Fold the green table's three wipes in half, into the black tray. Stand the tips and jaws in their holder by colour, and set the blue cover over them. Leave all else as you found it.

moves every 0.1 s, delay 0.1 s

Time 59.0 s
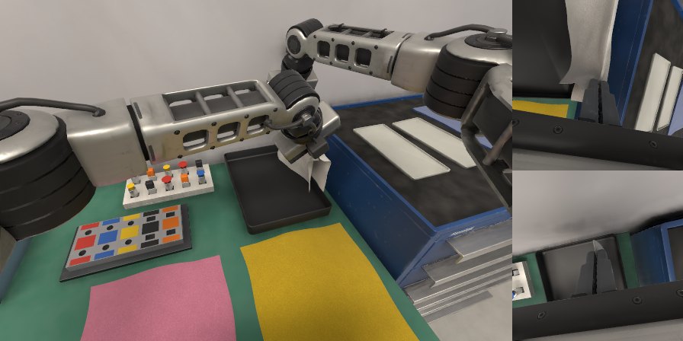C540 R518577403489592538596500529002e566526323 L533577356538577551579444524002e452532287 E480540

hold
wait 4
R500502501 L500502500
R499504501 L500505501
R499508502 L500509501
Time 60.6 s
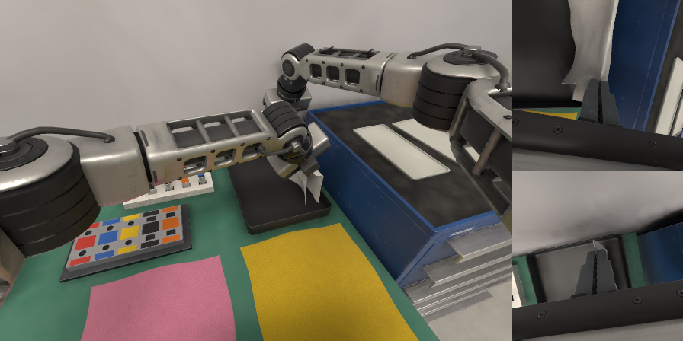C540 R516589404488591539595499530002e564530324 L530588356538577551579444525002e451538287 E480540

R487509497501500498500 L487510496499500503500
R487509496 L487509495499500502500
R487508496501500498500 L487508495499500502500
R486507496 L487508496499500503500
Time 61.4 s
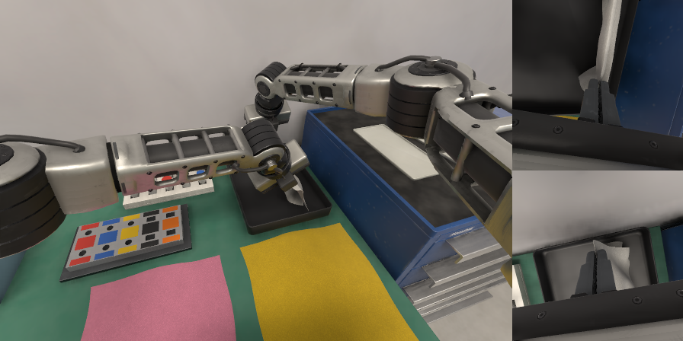C540 R504596400493591540595494530002e556533325 L519596353533580550583451525002e442540286 E480540

R489511497502500499500 L490511496499500502500e493499499
R489512497502500498500 L490512496499500502500
R490512497 L490511497499500503500
R491512497501500499500 L490512497498500503500
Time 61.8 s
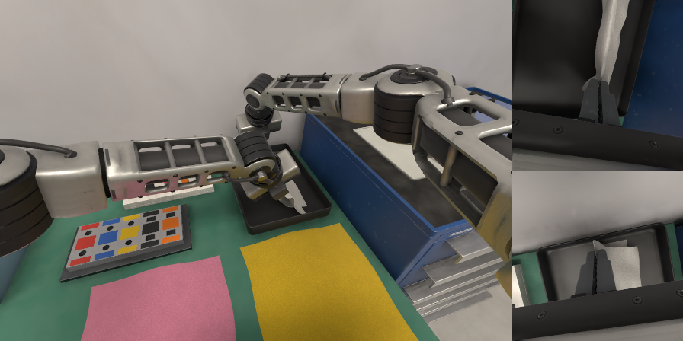C540 R500601399495591542595491529002e552535325 L515601351530582549585454526002e439540286 E480540

R490511498501500498500 L490512496
R490512498501500498500 L490512496499500502500
R490512497501500499500 L490512497499500503500
R490512497502500499500 L491512497499500503500
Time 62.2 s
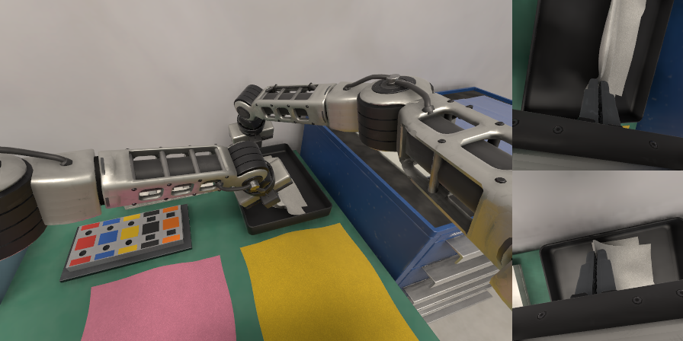C540 R495607397498590543595488529002e546539325 L510607350526584548587458527002e437542286 E480540

R490511498 L490512497499500503500
R491511498501500499500 L491511497499500503500
R493509498 L493509497
R496507499 L495507497499500501500
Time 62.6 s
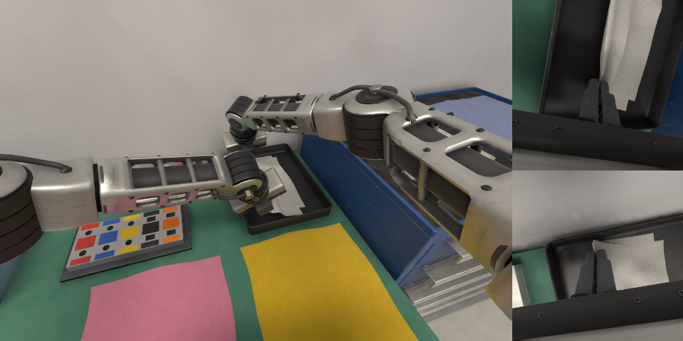C540 R491612396499589545595487529002e542542324 L506612349523585547588462527002e435544285 E480540

R497504499501500500500 L497504498
R498502500 L499502499
hold
hold
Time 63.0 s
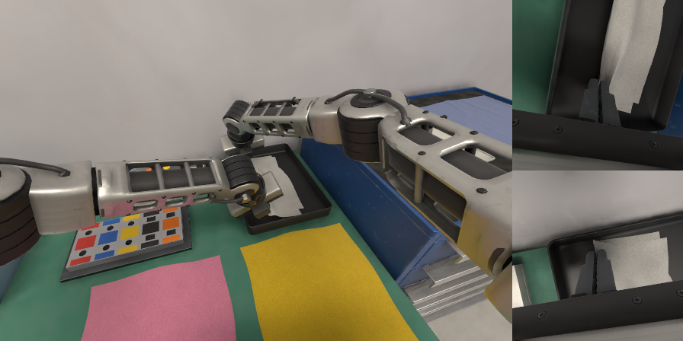C540 R490613396499589545595486529002e541542324 L505613348522586546588462528002e435544285 E480540

hold
R500500500500500500508 L500499500500501501510
R499500500500500500516 L500499499500501501516
R498499500 L499498500500500500500
R498498499500499500509 L498498500500499500510
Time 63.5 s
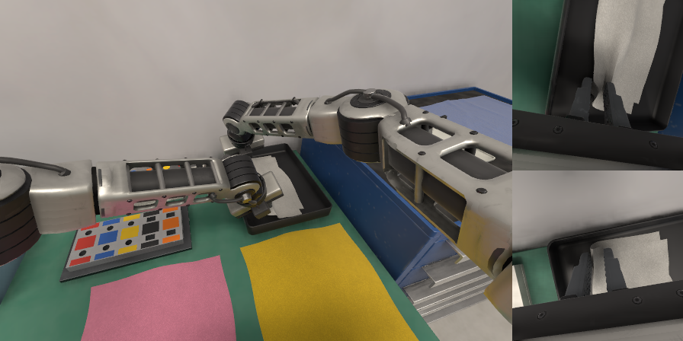C540 R490613396499589545595486529018e541542324 L505613348522586546589463527018e435544285 E480540

R499498499 L498498500
R499498500e499495500 L498498500500500500500
R497496499 L497496500
R496491498500500500506 L496492498500500500506
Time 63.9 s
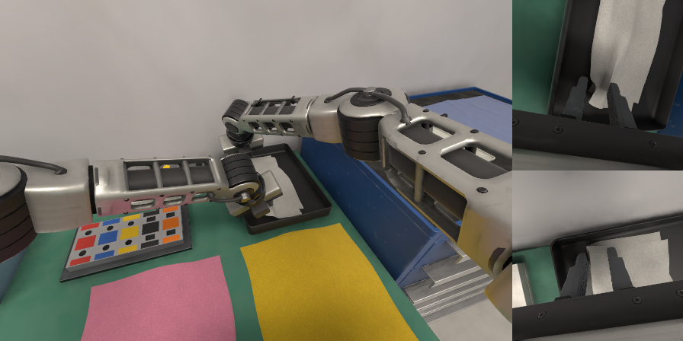C540 R489612396499589546595486530027e540540324 L504612348522586546589463527028e434543285 E480540

R494485496 L494485496
R494479493499501500503 L493479493499500501500
R493472489498501501500 L494473489499500502500
R495468486498500502500 L496468486499500503505e492475500
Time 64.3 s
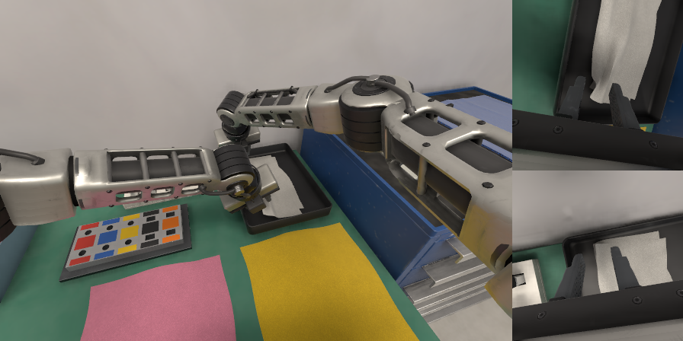C540 R487604393499589545595487529036e542535324 L502604346521586546589464528034e429537285 E480540

R497469484497500503500 L497469484499501504500
R499473483497502503504 L496473483499502504500
R500478482498506502500 L493478481499506504500
R501481483498509502500 L491481482499509503500
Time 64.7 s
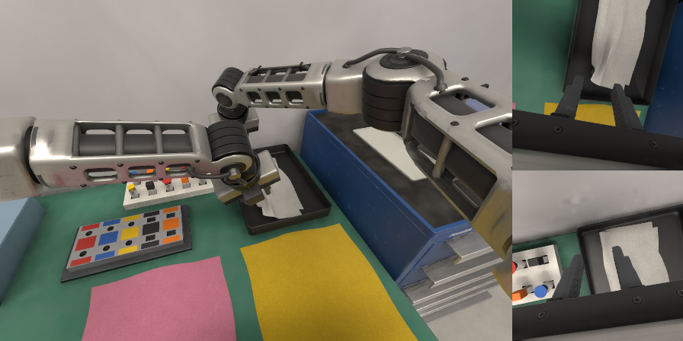C540 R486592386496591542596492527040e548528325 L500592338518588545592469525039e425528283 E480540

R501489489499507501500 L494489488499507502500
L498497496
R501501500
hold
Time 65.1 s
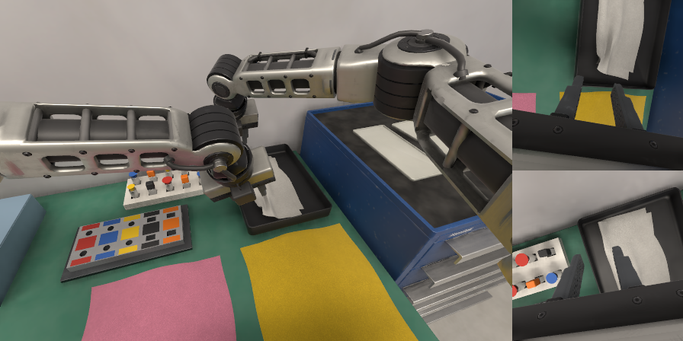C540 R486588382498591541598493519040e549526325 L498588334519589542594471518039e422526282 E480540

hold
R500499498499502500500 L498499497500501500500
R500497495499504501500 L494497493500503501503
R501494489500506502500 L489493488500506502500
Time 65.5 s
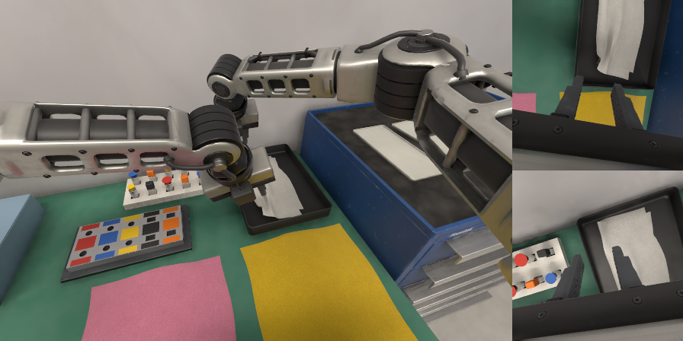C540 R486588382499592540598493518040e549526325 L497588333519589542594472517040e421525282 E480540

R503491484499509502504e507489498 L485491482500509502500
R504490481499512502500 L481491477500512502500e475489486
R503491477499513502500 L478491475499514503504e472488483
R504493475498513502500 L477492474499514504500e471494482
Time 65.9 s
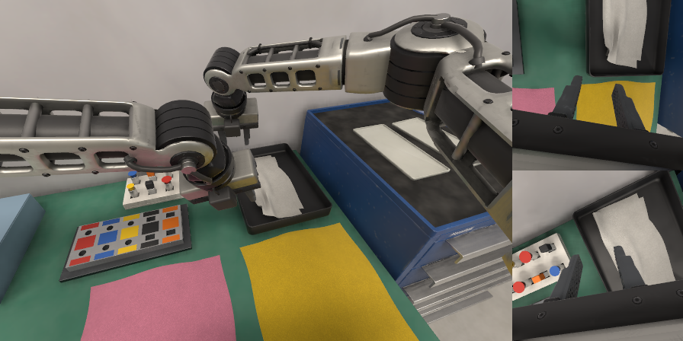C540 R487584376501592540600496505044e551521324 L491584326522589540597474505042e413522278 E480540

R504494475498514503503 L478495474499514503500e472496481
R503497474499514502500 L478498476500513503500
R503499473499514501500 L478500477501513504503
R502501472499514500500 L478501477501514504500
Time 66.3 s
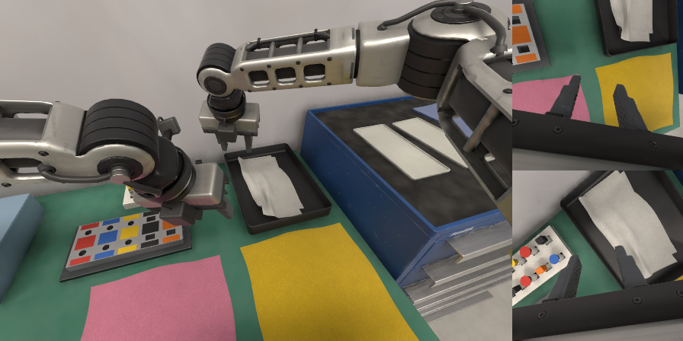C540 R489581363507593537598500482047e554518323 L480581314525590534596480482049e399519267 E480540

R501502471500514500503 L478501477500514503500
R500502469500513500500 L478502477500514503500
R500501469500513500500 L478502478501513503500
R499502469499514499500e490495499 L478502479501513503500
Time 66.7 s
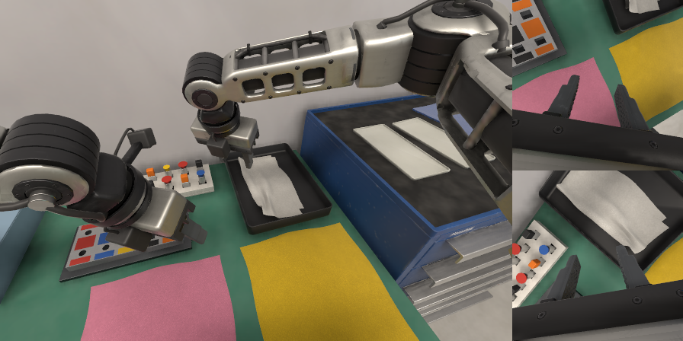C540 R489582350514593535593501462050e552517323 L470582304528591530591485462049e389521257 E480540

R499502468499514499500 L479502479501514503504
R499503468500514500500 L479503480501514503500
R499503467500514500504 L479503480501514503500
R499504466499514500500 L480504480501514502500
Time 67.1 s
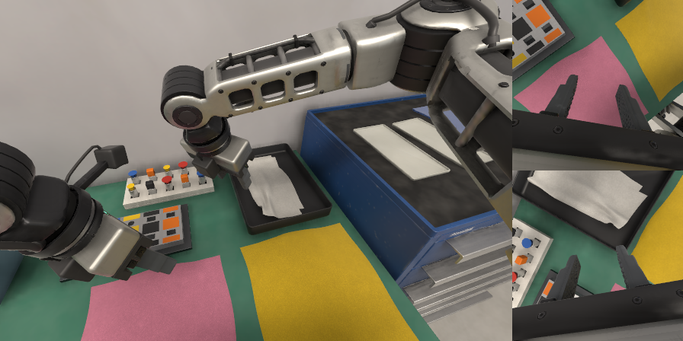C540 R489583338520593532584500446050e548516323 L462583296529592527583489446053e383522248 E480540

R498505465499514500500 L479506480501514502500
R498507465500514500500e484500498 L480507481501514502500e488505470
R498508464500514500500 L480507482501514502504e490504470
R497508464500514500500 L481508483502514502500
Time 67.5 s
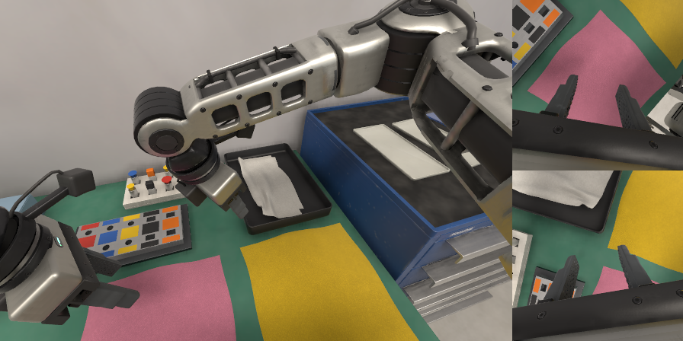C540 R488585322526593527571500429054e542516322 L453585287532592522570493429053e376525234 E480540

R497509465499514500503 L483509484502514502500
R497510465499514500500 L484511485501513501500
R497512466500514500500 L486512487501513501500
R496515466500513500500 L487514489501513501500
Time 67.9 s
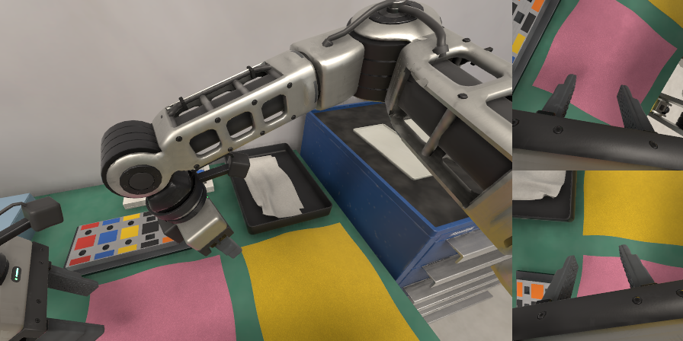C540 R487589305532593520552500414057e532520321 L444589279534592517552497415057e373529220 E480540

R495517467500513500500 L488516491502513501500
R496517470499512500500e481509495 L490517492502512501500
R497515475499510500500 L493516493501510501500
R498511483500507500500 L495511496501507501500
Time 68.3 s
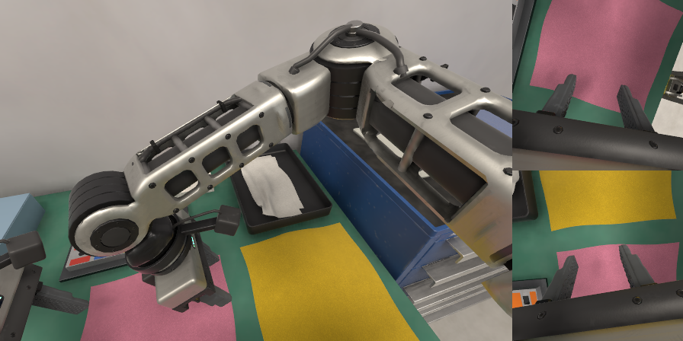C540 R485595292535593514537500407057e526523320 L440596275536592513537499407057e373532216 E480540

R498507490500504500500 L497507498500504500500
R499503495500502500500 L499503499500502500500
L500501500
hold
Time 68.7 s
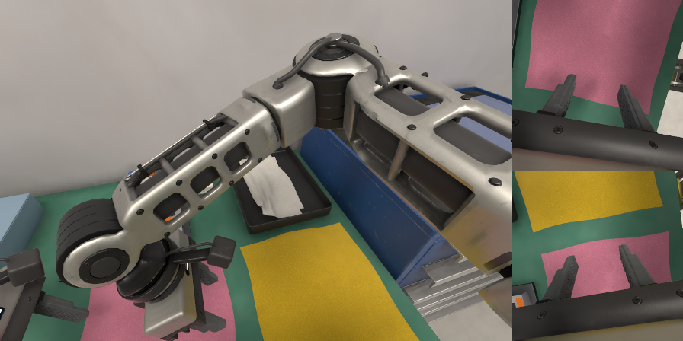C540 R485599287536593511529500404057e522525319 L438599274536593511529500404057e373533215 E480540

hold
R500510501 L500509500
R500519500 L500519500
R499522500 L500522500
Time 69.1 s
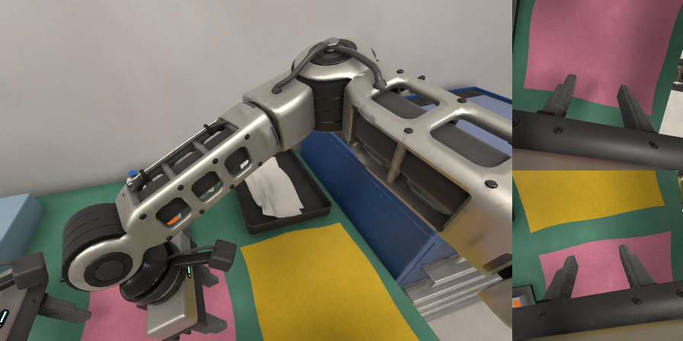C540 R485603287536593511529500404057e522528319 L438603274536593511529500404057e373534216 E480540

R500522500 L500522500
R500522500 L500522500e501504508
R500521500 L500520500
R500514500 L500514500
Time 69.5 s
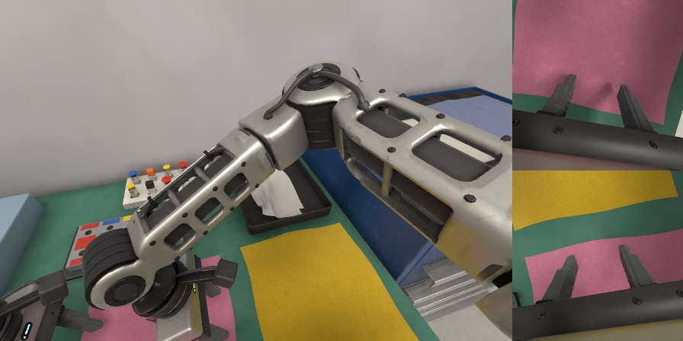C540 R485613287536592511529500404057e520534318 L438613274536593511529500404057e373536218 E480540

R500508500 L500508500
R500505500 L500505500
R500505500 L500505500
R500505500 L500505500
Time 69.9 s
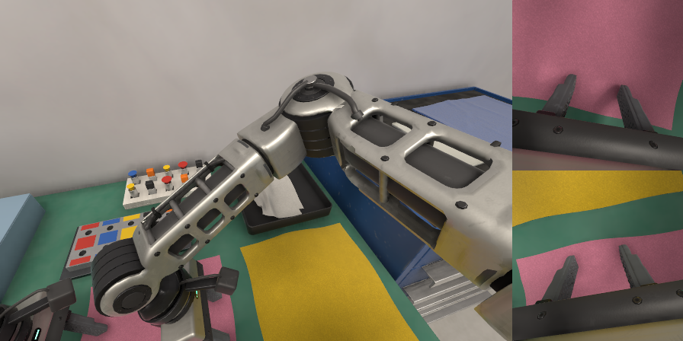C540 R485616287536593511529500404057e520535318 L439616274536593511529500404057e373537219 E480540

R500505500 L500504500
L500503500
hold
hold
R500502500500500500492 L500503500500500500492
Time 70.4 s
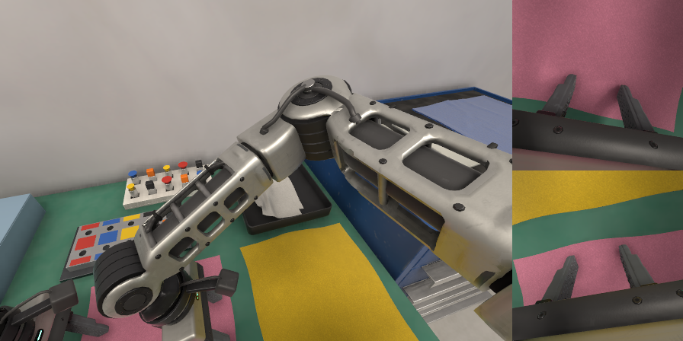C540 R485617287536593511530500404057e519537318 L438617274536593511529500404057e373538220 E480540

hold
hold
hold
hold
